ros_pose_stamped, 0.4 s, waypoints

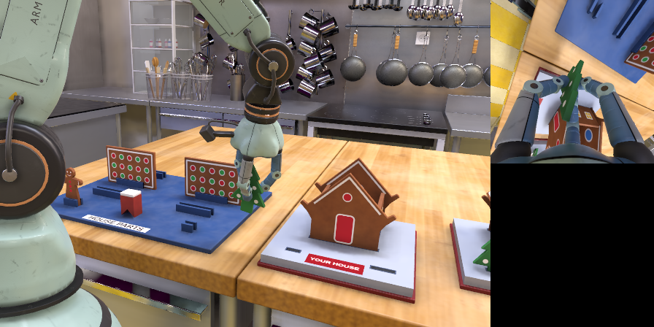R 303 -198 126, 17 16 -97, 99 2 17, 5, tips 0 -14 146, 6 5 145, -7 6 144. Base. Camera -362 -467 385, 88 37 -28, 40 -92 3
pose: {position: {x: 0.3025, y: -0.1982, z: 0.1257}, orientation: {x: 0.692, y: 0.713, z: 0.117, w: 0.003}}
gripper: {position: 0.0047}
thumb: {thumb_x: 0.0000, thumb_y: -0.0140, thumb_z: 0.1462}
index: {index_x: 0.0056, index_y: 0.0055, index_z: 0.1450}
middle: {middle_x: -0.0073, middle_y: 0.0056, middle_z: 0.1444}
base: {forward: 0.0000, left: 0.0000, turn_left: 0.000}

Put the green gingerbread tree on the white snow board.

pose: {position: {x: 0.2956, y: -0.2829, z: 0.1057}, orientation: {x: 0.676, y: 0.713, z: 0.186, w: 0.011}}
gripper: {position: 0.0000}
thumb: {thumb_x: 0.0000, thumb_y: -0.0052, thumb_z: 0.1419}
index: {index_x: -0.0022, index_y: -0.0014, index_z: 0.1399}
middle: {middle_x: -0.0007, middle_y: 0.0009, middle_z: 0.1404}
base: {forward: -0.0006, left: 0.0003, turn_left: 0.000}
